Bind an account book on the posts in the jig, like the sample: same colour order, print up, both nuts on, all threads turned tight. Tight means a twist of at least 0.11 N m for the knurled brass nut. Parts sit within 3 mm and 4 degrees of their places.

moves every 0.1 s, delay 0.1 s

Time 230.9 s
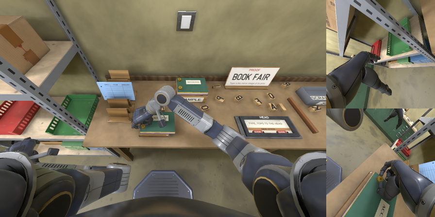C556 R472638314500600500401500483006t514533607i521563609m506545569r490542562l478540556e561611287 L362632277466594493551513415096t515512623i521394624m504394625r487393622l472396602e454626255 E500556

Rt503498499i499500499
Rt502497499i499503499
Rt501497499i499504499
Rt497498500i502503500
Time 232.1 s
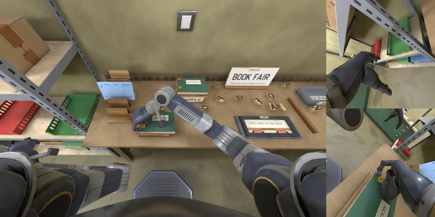C556 R472638314500600500401500483003t506534606i528559608m506545569r490542562l478540556e561611286 L362632277466594493551513415096t515512623i521394624m504394625r487393622l472396602e454626255 E500556

Rt507505498i495494497
Rt507505497
Rt508505497i494494497
Rt509506496i495494496
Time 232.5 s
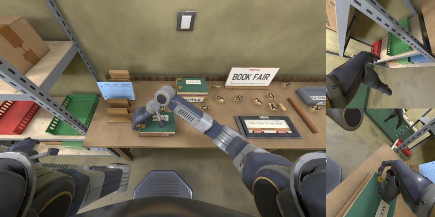C556 R472638314500600500401500483004t509534607i526561609m506545569r490542562l478540556e561611287 L362632277466594493551513415096t515512623i521394624m504394625r487393622l472396602e454626255 E500556

Rt508506496i495493496
Rt507506496i496492496
Rt506506496
R500501498t503499499i498499499
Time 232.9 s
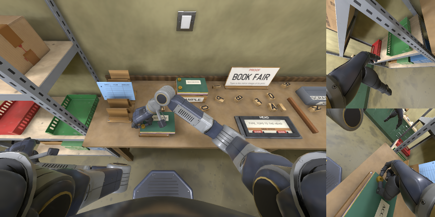C556 R472638314500600500401500483007t516532607i519563609m506545569r490542562l478540556e561611287 L362632277466594493551513415096t515512623i521394624m504394625r487393622l472396602e454626255 E500556

Rt502498499i499502499
Rt502497499i500504499
Rt499497500i501503500
Rt494499500i506501500
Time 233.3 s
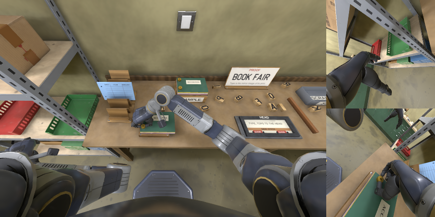C556 R472639314500600500401500483010t519530606i517565608m506545569r490542562l478540556e561611286 L362632277466594493551513415096t515512623i521394624m504394625r487393622l472396602e454626255 E500556

Rt488501500i510498500
Rt487503500i512496500
Rt492504500i507495500
Rt499506499i501493499
